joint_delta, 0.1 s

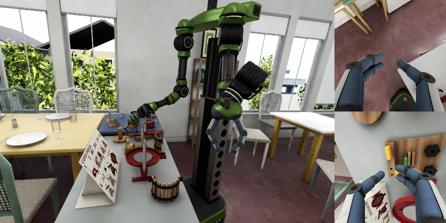R joints -1 -7 81 -37 -26 -132, 509 -246 851, 24 -5 -97, -91 32 -24, 23, tips 0 -21 145, 12 20 147, -12 20 147. L joints 50 22 98 38 -99 76, 512 632 1163, 32 41 -85, 58 -80 -16, 28, tips 0 23 145, 12 -22 146, -12 -22 146. Torso joints 819. Base. Camera 900 920 1386, -51 -82 -27, -86 51 5

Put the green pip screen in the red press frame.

R482528435552436468501t500500500i500500500m500500500 L500500500500500500501t500500500i500500500m500500500 B500500500
